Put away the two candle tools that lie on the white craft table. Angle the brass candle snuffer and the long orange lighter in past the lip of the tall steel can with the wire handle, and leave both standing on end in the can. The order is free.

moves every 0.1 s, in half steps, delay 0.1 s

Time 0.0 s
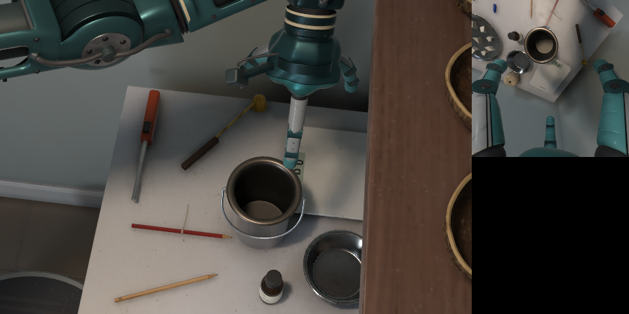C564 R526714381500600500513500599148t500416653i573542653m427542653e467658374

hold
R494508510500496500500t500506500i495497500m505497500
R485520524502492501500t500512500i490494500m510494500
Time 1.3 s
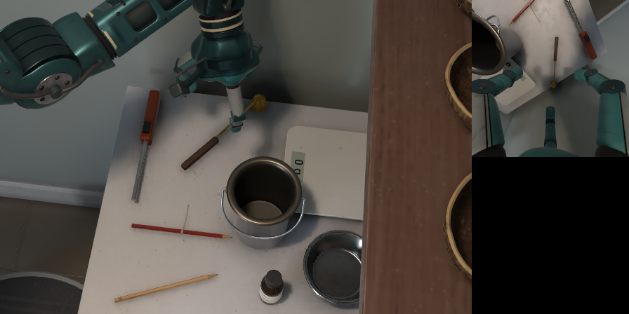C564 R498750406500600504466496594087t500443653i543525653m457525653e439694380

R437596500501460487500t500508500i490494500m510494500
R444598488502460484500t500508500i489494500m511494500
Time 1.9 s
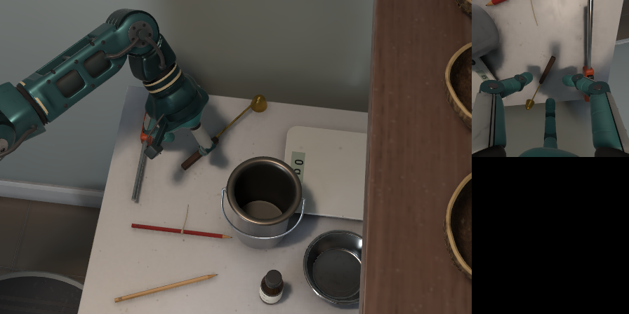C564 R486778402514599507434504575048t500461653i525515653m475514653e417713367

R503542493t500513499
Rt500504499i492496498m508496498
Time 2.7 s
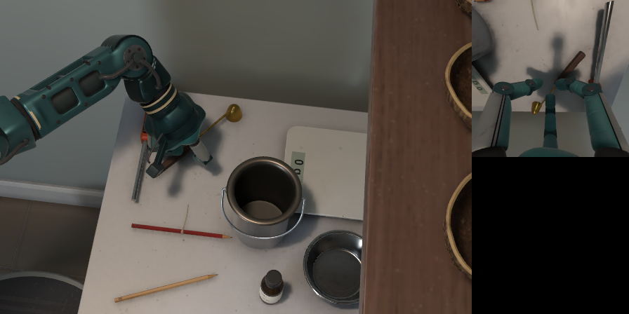C564 R486783401516598508434505575027t500475651i518510651m483510651e417713367

R489482491508538508500
R487480490510546508500
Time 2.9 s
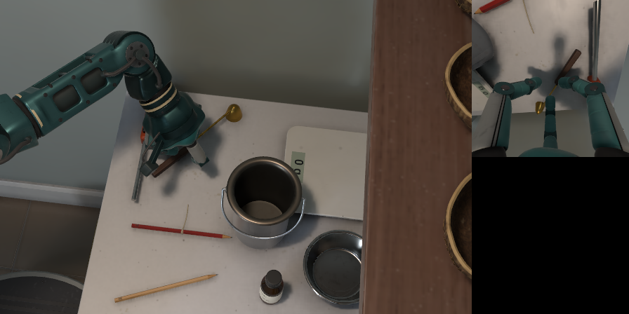C564 R485781400515599509446501584033t500475653i522513652m479512652e418713367

R484482491509550510500
R482486492509554510500
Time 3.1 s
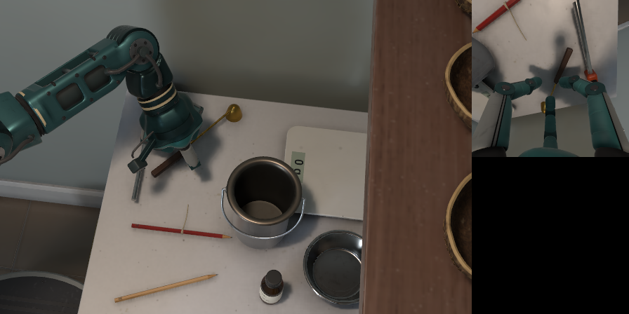C564 R484780399514599509457497590034t500475653i522513652m478513652e418712367

R483490493509554510500
R483494493509554510500
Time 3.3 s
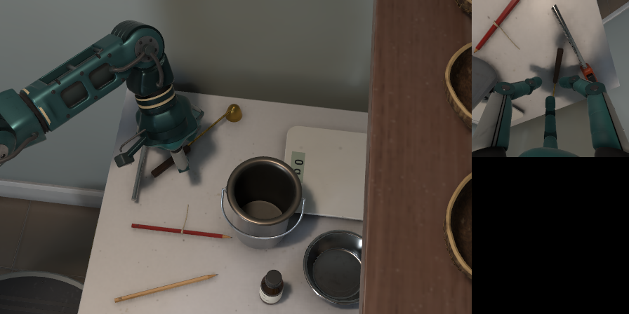C564 R481778398512599510480492598034t500475653i522513652m478513652e420711368

R485500494510554513500
R487510495511550511500
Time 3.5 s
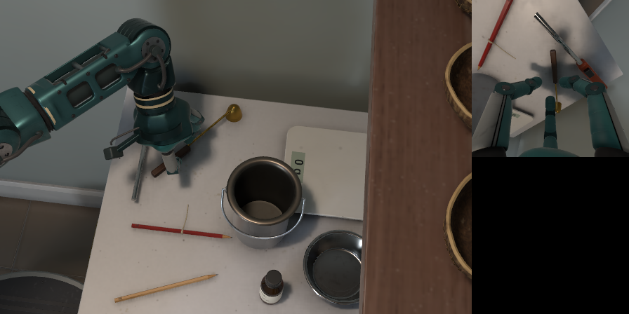C564 R480778397511599512500488599034t500475653i522513652m478513652e422711368

R489518495510546508500
R491524496506538507500
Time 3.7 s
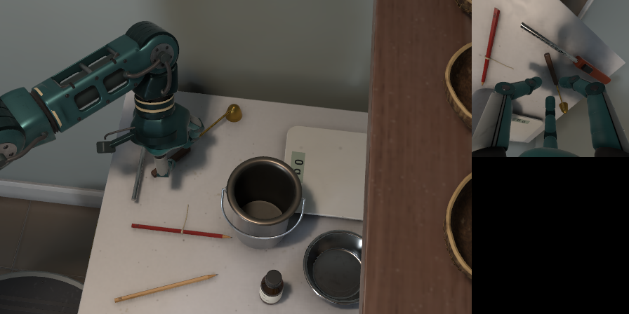C564 R479780397510599514517485597034t500475653i522513652m478513652e423710368

R494526498507530505500
R498520499506518502500
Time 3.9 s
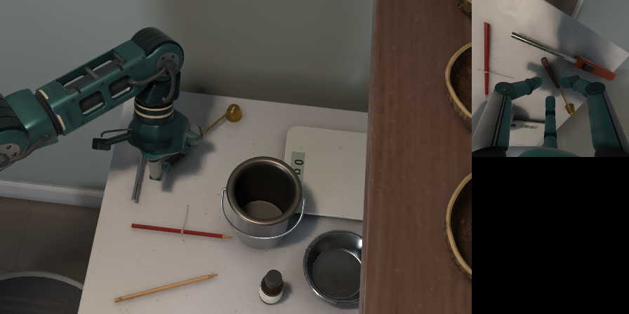C564 R478782397510599514526484595034t500475653i522513652m478513652e424710368

R500510500
hold
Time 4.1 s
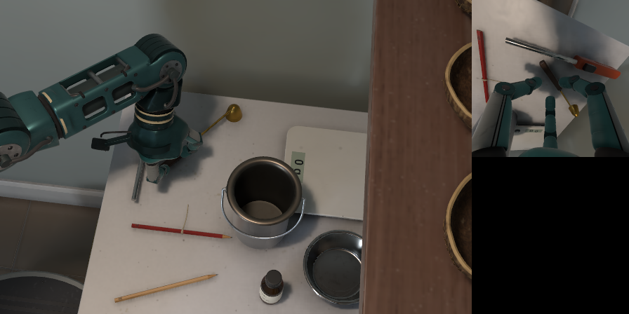C564 R478784397510598515531482593034t500475653i522513652m478513652e425709367

hold
R490512492
R484526487
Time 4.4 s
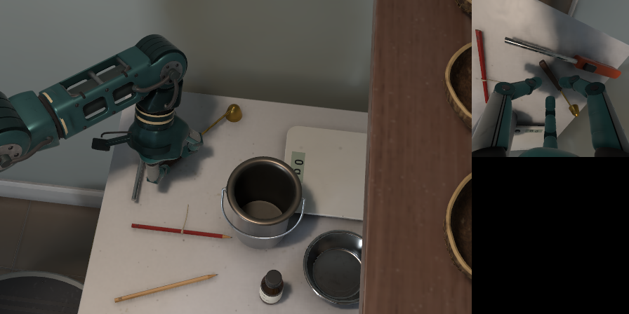C564 R478784397510598515531482593034t500475653i522513652m478513652e425710367

R484532487
R493528495
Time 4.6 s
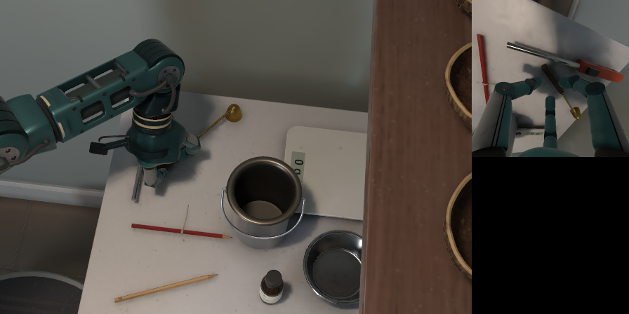C564 R476787395510598515531482593034t500475653i522513652m478513652e423711366

R498522499
R502516501
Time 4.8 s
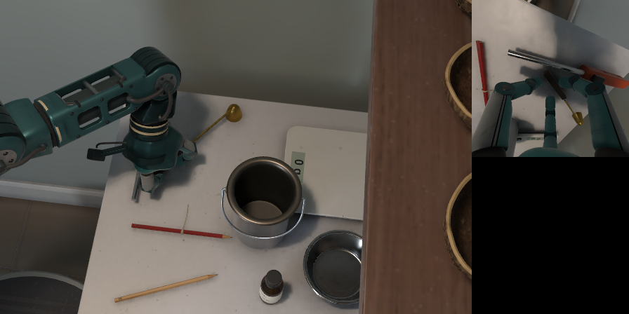C564 R475790395510598515531482593034t500475653i522513652m478513652e424710366

hold
R500502500
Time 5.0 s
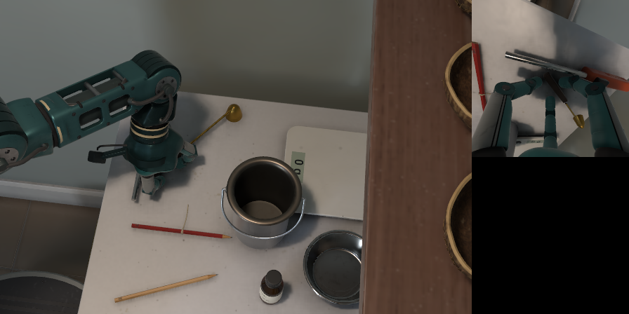C564 R476791395510598515531482593034t500475653i522513652m478513652e424710367

hold
hold
Rt500499500
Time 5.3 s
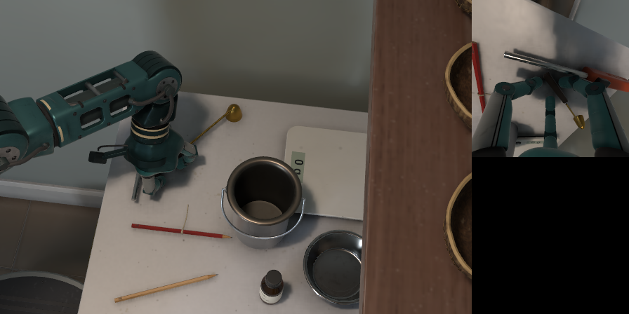C564 R476791395510598515531482593033t500475653i522513652m478513652e424710367

Rt500504500i499499501m501499501
R500502500t500506500i497498501m503498501
R500504500
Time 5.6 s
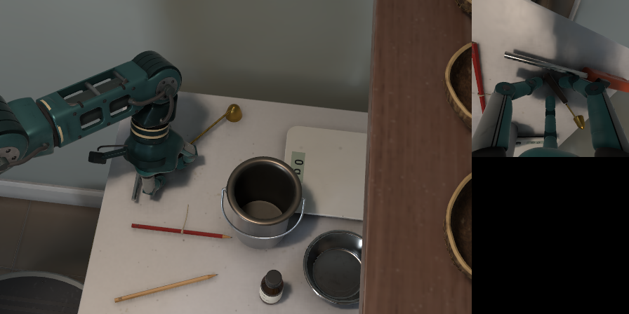C564 R476791395510598515531482593030t500478653i521512653m479512653e424710367

R500506500t500506500i495497500m505497500
R499506502t500505500i495497500m505497500
